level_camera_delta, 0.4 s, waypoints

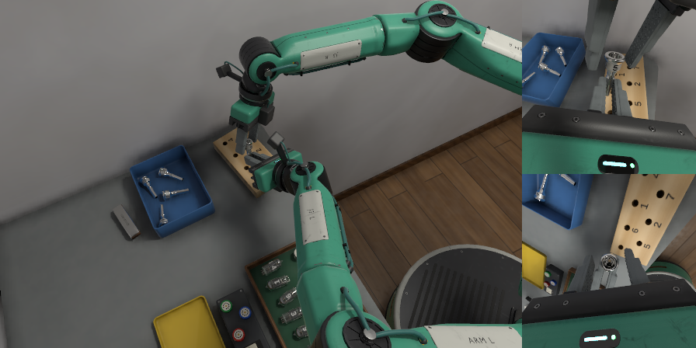R -86 767 573, -21 95 -24, 47 32 83, 46. L -75 800 550, -60 47 65, 79 19 59, 10. Camera 921, -6 84 53, 100 7 0

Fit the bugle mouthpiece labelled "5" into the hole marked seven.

R500500500500500499460 L500500500500500500490
